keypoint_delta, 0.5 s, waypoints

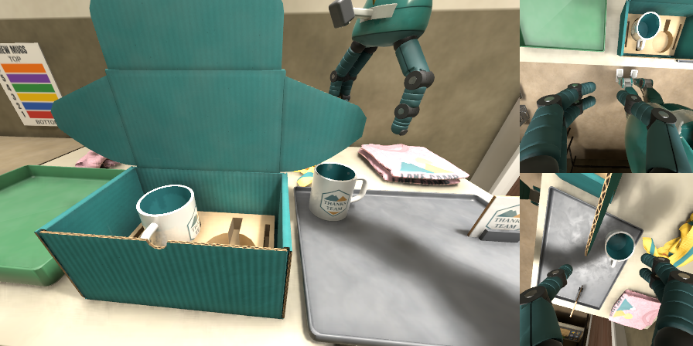R 158 63 305, -1 100 0, -35 0 94, 98, tips 0 -58 146, 12 57 147, -12 57 146. L -291 -68 118, 0 100 1, 100 0 -9, 29, tips 0 24 145, 12 -23 146, -12 -23 146. Base. Head 6 29. Camera 280, 0 48 88, 100 0 0

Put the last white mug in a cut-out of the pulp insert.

R491579537501501498499500507t500499500i500500500m500500500 L500500500504500500495500500t500500500i500500500m500500500 B500500500
